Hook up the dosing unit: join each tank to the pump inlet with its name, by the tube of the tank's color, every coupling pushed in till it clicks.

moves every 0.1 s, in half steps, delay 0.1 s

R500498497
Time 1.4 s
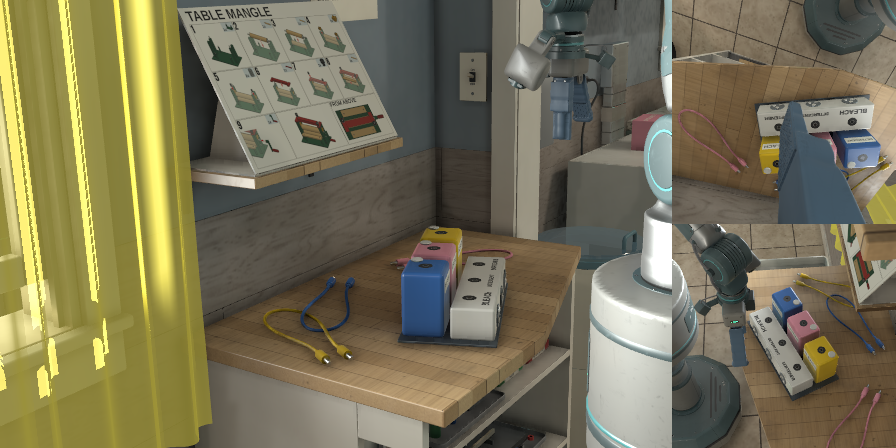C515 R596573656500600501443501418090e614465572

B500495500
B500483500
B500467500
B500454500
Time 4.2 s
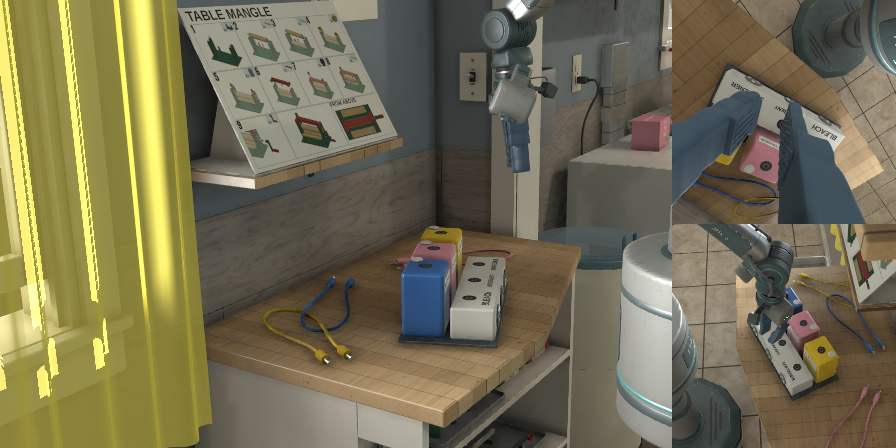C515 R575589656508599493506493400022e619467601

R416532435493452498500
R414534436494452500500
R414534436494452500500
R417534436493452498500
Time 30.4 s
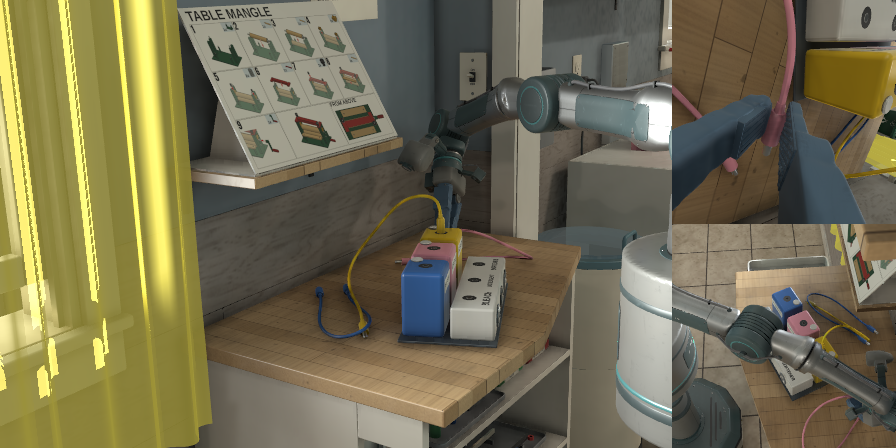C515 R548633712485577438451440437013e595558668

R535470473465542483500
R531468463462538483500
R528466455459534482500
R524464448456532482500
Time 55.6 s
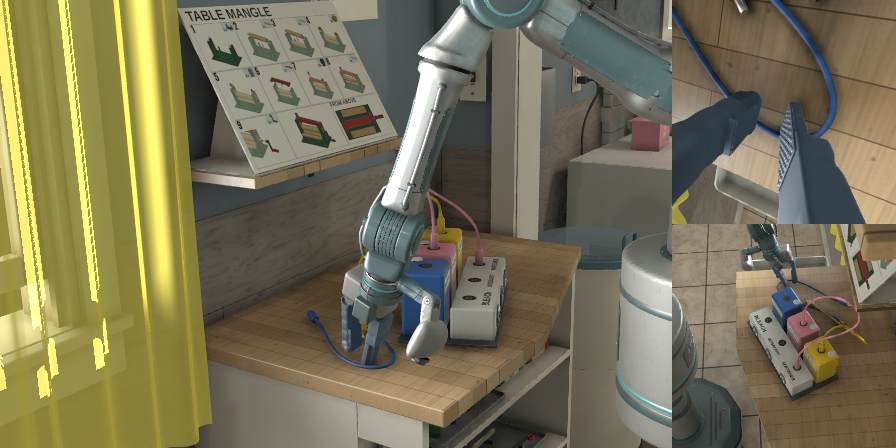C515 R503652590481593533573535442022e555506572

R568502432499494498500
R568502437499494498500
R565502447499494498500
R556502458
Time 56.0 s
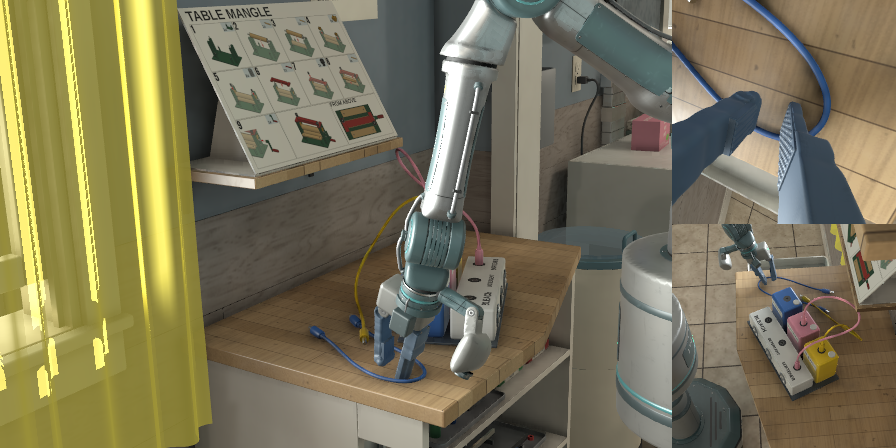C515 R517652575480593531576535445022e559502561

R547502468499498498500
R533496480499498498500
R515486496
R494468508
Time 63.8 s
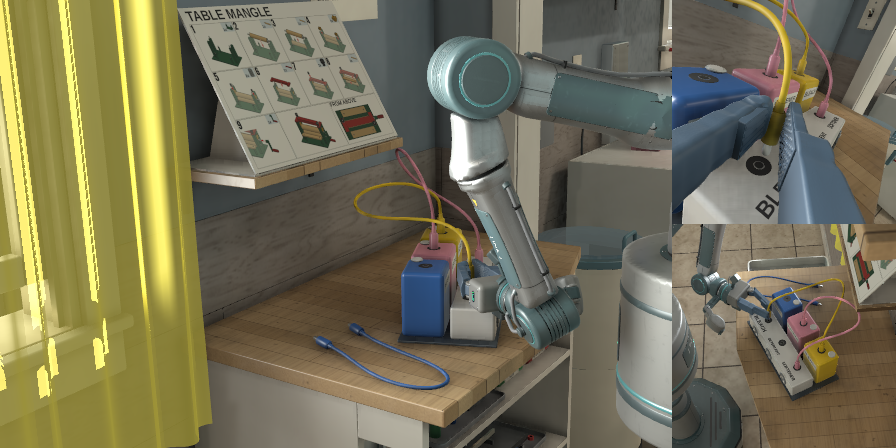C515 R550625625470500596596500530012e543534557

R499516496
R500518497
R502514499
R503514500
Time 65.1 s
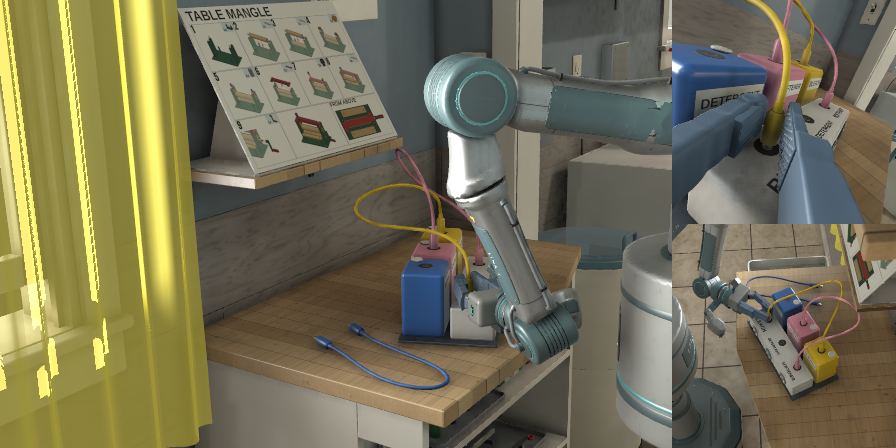C515 R550630624471500596596500529021e541540557

hold
hold
R502496499500500500482
hold
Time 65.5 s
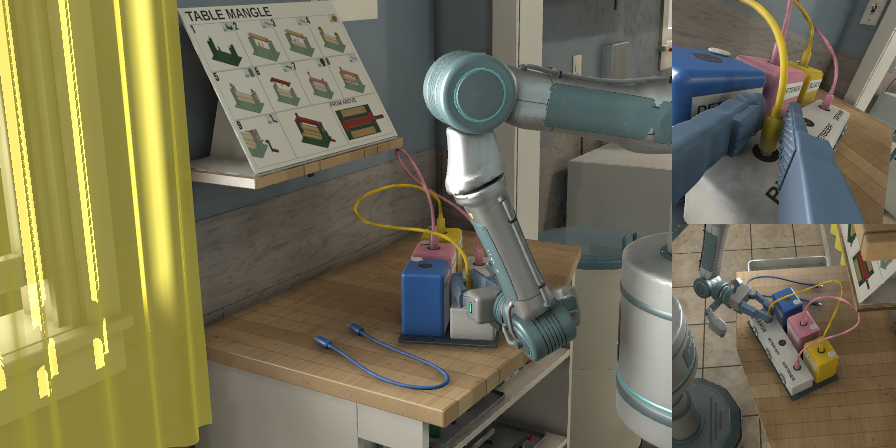C515 R549630625471500596596500529016e541539558

hold
R503498500
hold
R503508500
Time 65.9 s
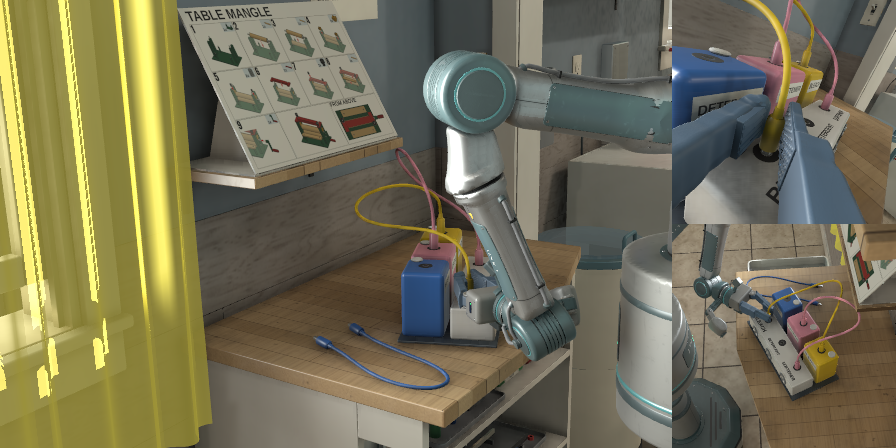C515 R549630625471500596596500529014e541539558

R503518500
R503526500
R501530502
hold
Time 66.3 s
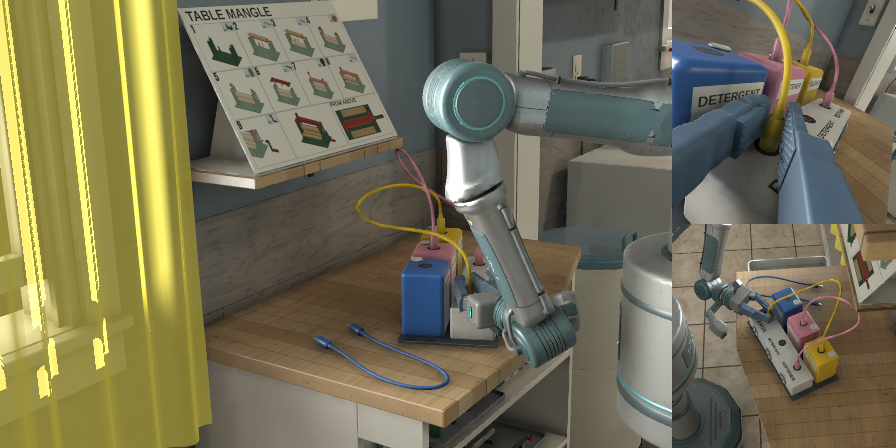C515 R549631625471498596596500529014e541542558

R500520500
R502510499
R502502499
R502498499
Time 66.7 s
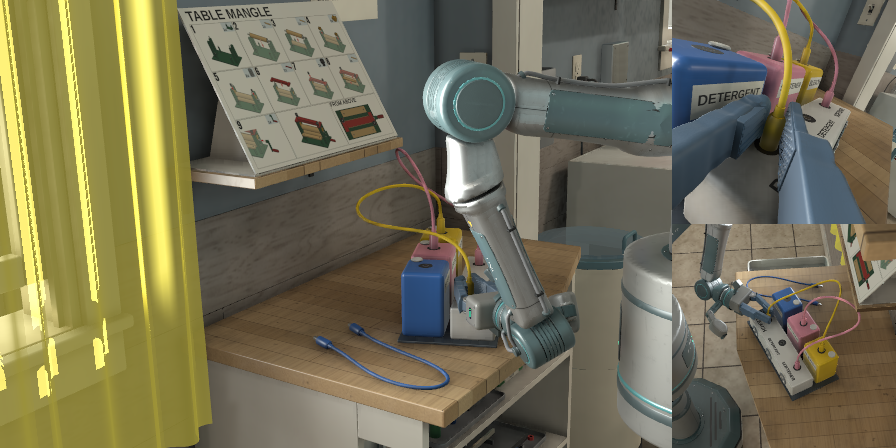C515 R549632625471499596596500529014e541542558

R502496499
hold
hold
R502496499498500501510
R502496499498500501508
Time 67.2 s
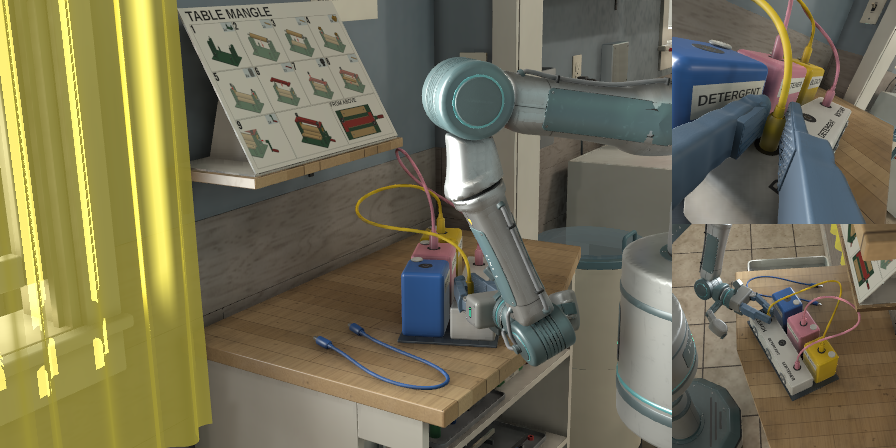C515 R549632625471500596596500529014e541541558

R502498499
R502498499
R505496488
R514490467
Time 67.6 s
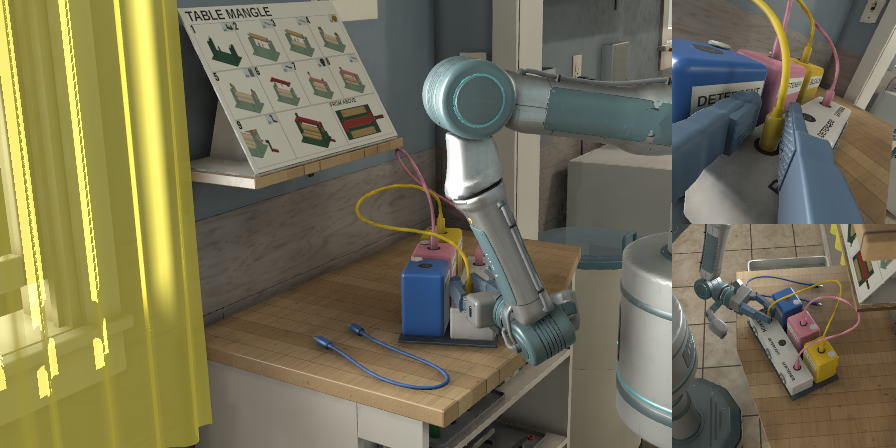C515 R549631625471500596596500529022e541541558

R520486452497506505500
R520484449493518514500
R511484454487532522500
R502486459481540530500
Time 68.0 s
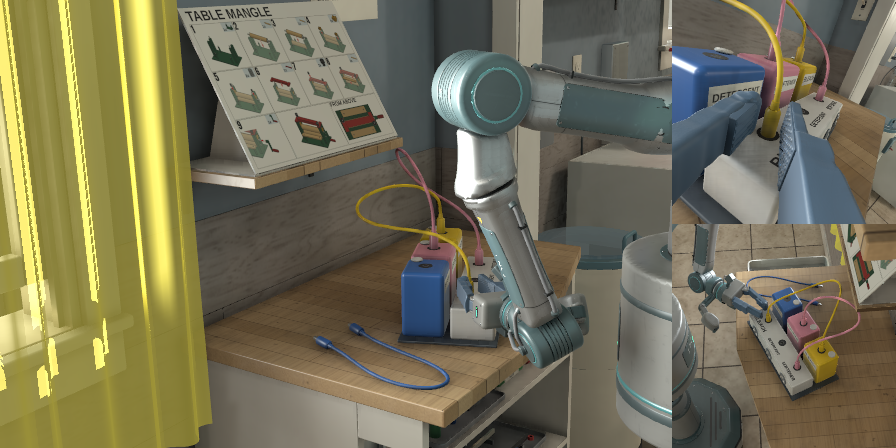C515 R552629617476501597597505524022e545537546

R495486463477542532505
R490488467479544534500
R485490470479544534500
R478494474479542534500
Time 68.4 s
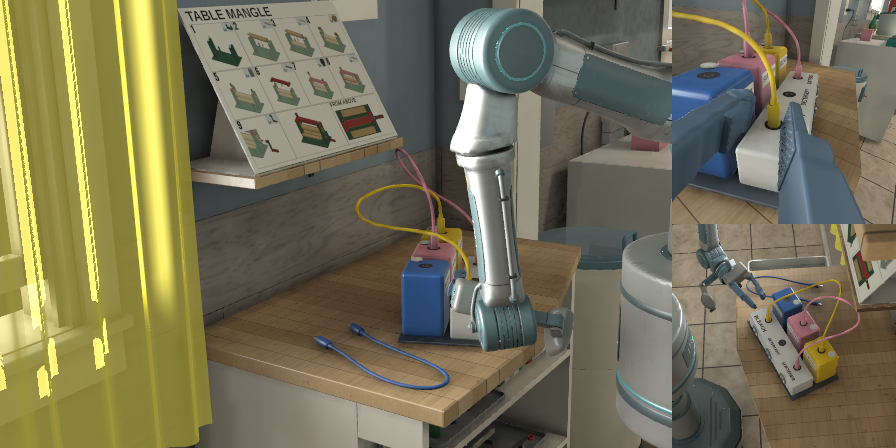C515 R551627608504514599596527492027e550523545

R475496477477540532500
R472498479477542532500
R468498480479542534500
R465498483480542532500
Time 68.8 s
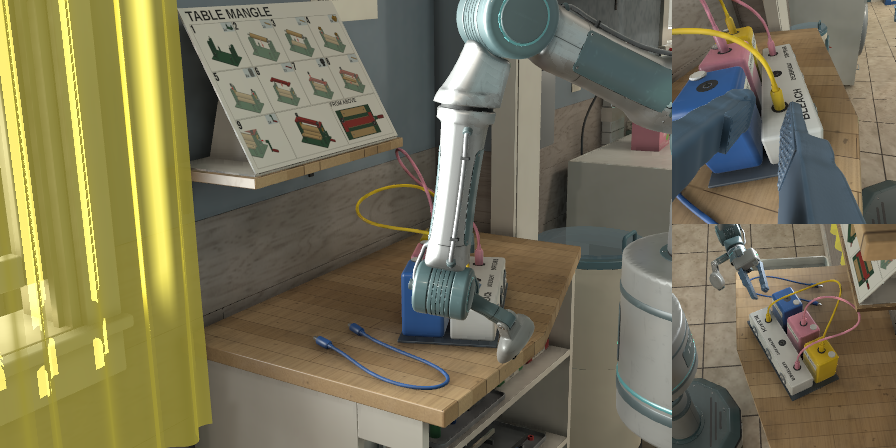C515 R545626603528533590579545459027e553513552

R463500484480540532500
R460502487482540534500
R458502491482542534500
R455502493482542534500
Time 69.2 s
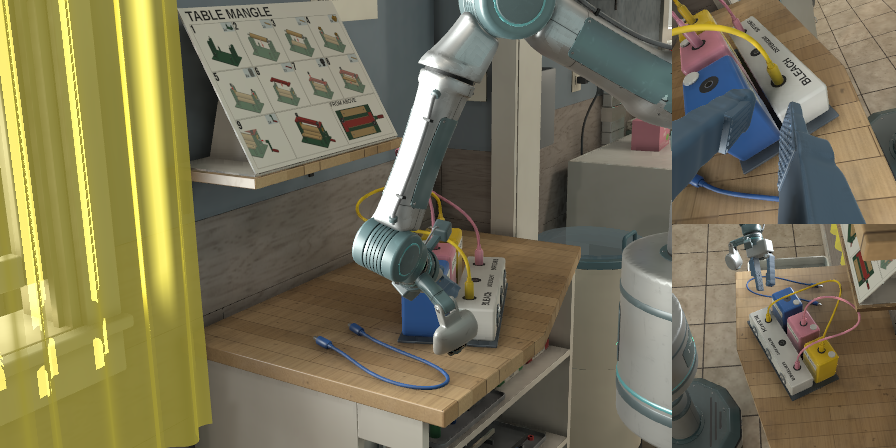C515 R537627599543554573550553431027e554508560

R454502495482542534500
R453504498482542534500
R452504502483542535500
R451504505483542535500
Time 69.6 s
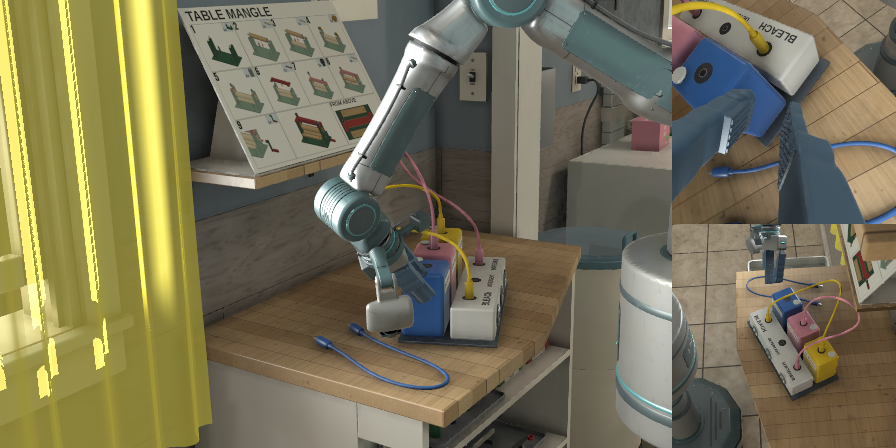C515 R526627598547573550513550414027e555505570

R451504507484542534500
R451504513484544534500
R453504519484544534500
R457504526484544534500
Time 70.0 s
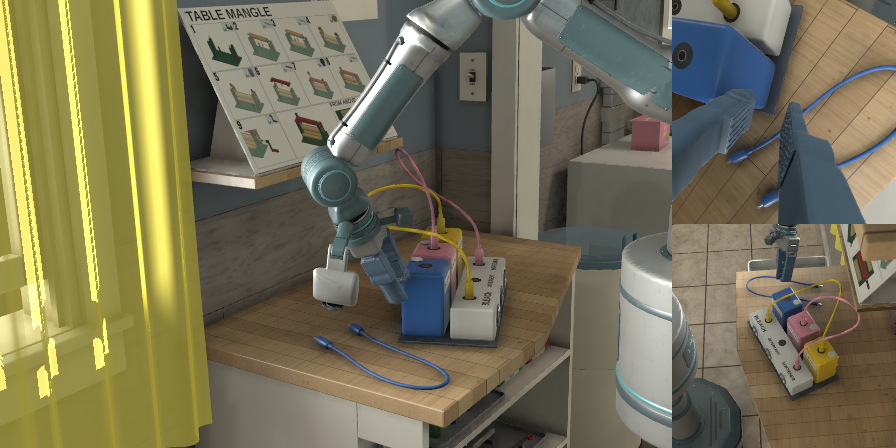C515 R515629600538588526473538412027e557503580

R459506532486544533500
R463508540489544533500
R466510547489544533500
R474510553489544533500
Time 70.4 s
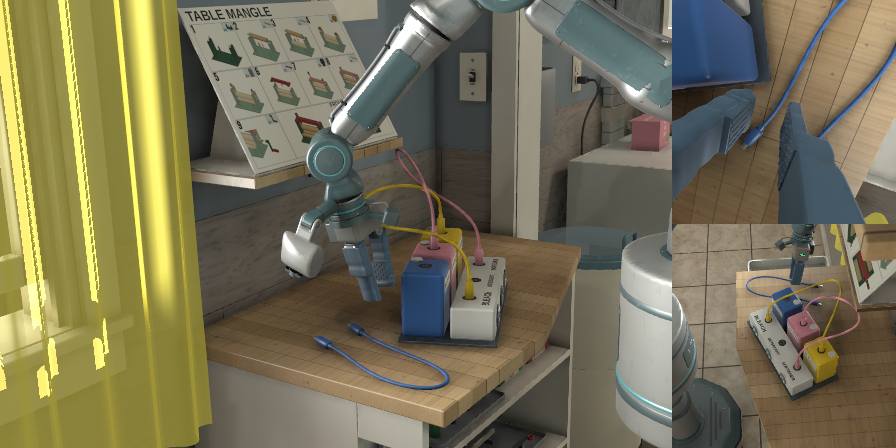C515 R506631607521597507439519423027e560501590

R478514558489546533500
R481516561489546533500
R485520560492542531500
R489522552494538526500
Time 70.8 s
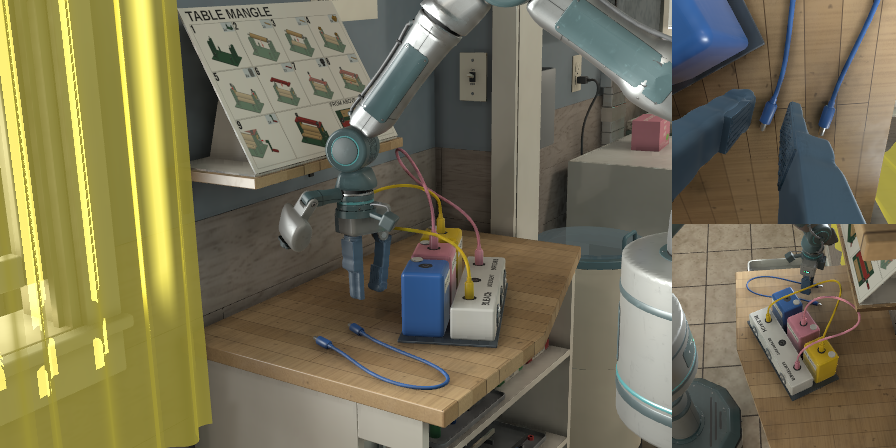C515 R500634619498600495415495448027e564499601

R491526539496530520500
R494528526498520513500
R495522512499510508500
R500510503501504504500
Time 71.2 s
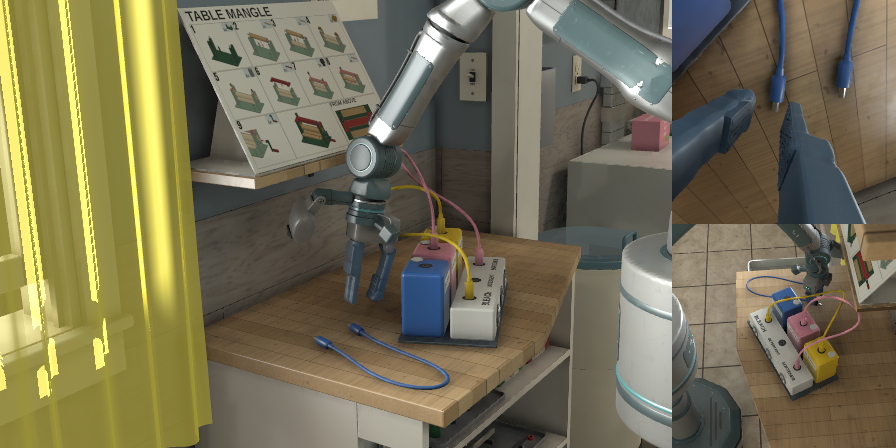C515 R498640628482598493407481469027e564502608

hold
hold
hold
hold
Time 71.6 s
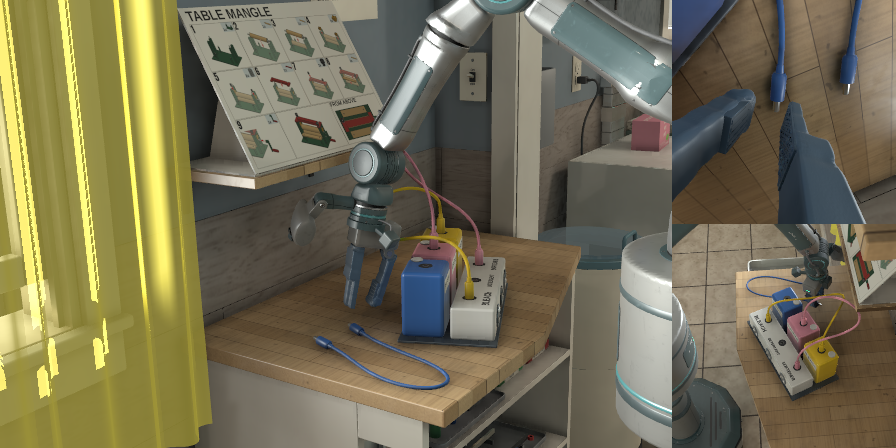C515 R498641628480598494407479470027e564502608

hold
R502498499
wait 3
R503510485500498500500
R502526472500496500500
R500540469500496497500
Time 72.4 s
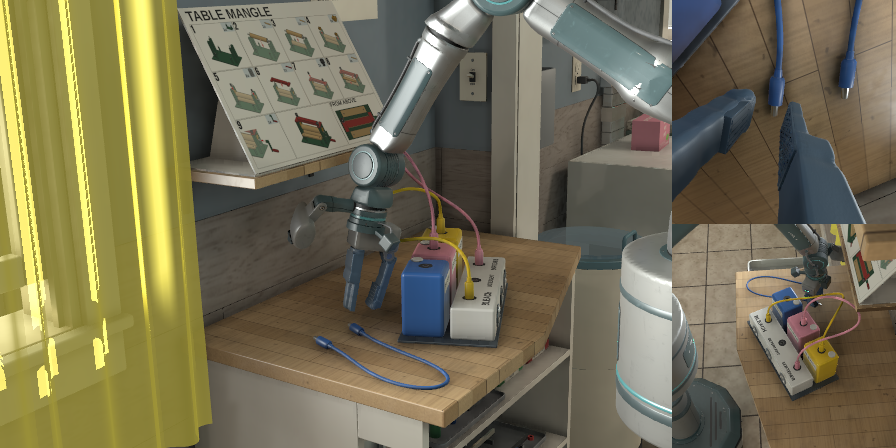C515 R497643626480598494407479469027e563503608

R496544477
R497540487500498500500
R498528494
R499512498
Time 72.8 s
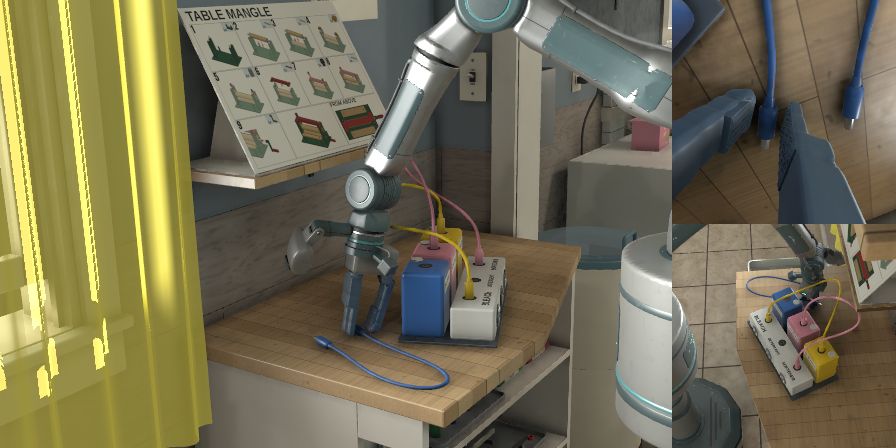C515 R497652622482598493407481467027e558509607

hold
R500502500498500501473
hold
hold
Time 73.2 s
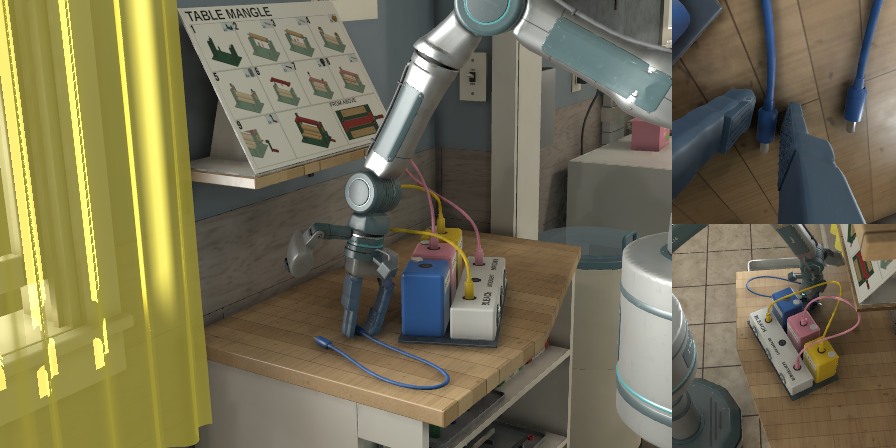C515 R497653622482598493407481467023e558510607

hold
hold
hold
hold
